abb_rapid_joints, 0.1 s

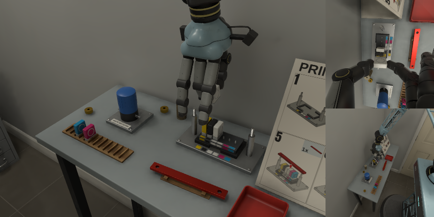R joints 69 60 35 111 98 -27 34, 544 -418 191, 13 -9 -99, -98 12 -15, 27, tips 0 -25 175, 30 108 170, 0 25 177, -30 95 176. Torso joints 805. Camera -22 -605 536, 71 42 -56, 47 -88 -6
MoveAbsJ [69.3,60.1,34.8,110.9,97.6,-27.1,33.9], vmax, fine, tool0;
g_MoveTo 27.3;
Set_thumb [0.0,-25.1,174.9];
Set_index [30.3,107.7,170.5];
Set_middle [0.0,25.5,177.4];
Set_ring [-30.3,94.5,175.8];
Set_torso [804.9];

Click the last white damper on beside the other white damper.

MoveAbsJ [70.9,67.0,36.7,102.6,106.3,-32.1,20.9], vmax, fine, tool0;
g_MoveTo 12.8;
Set_thumb [0.0,-2.7,165.5];
Set_index [30.3,108.4,170.1];
Set_middle [0.0,-10.2,161.1];
Set_ring [-30.3,95.0,175.8];
